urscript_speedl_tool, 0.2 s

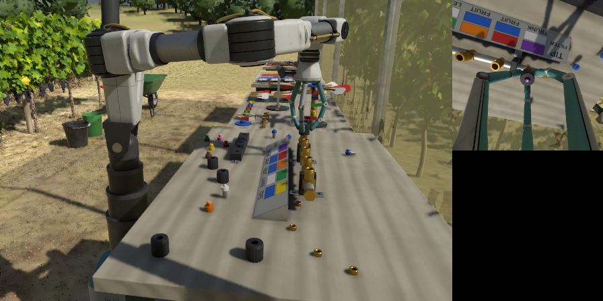R 245 285 1091, -1 100 0, 40 0 91, 29, tips 0 -21 199, 17 11 199, -20 11 199. Base. Camera 387, 0 31 95, 100 0 0

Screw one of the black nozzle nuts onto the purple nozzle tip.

speedl(in_tool([-0.004, 0.000, 0.000, 0.03, -0.01, -1.75]), a=5)
rq_move(209)
set_thumb([0.000, -0.014, 0.003])
set_index([0.012, 0.002, 0.001])
set_middle([-0.013, 0.005, 0.001])
set_base([0.000, 0.000, 0.00])
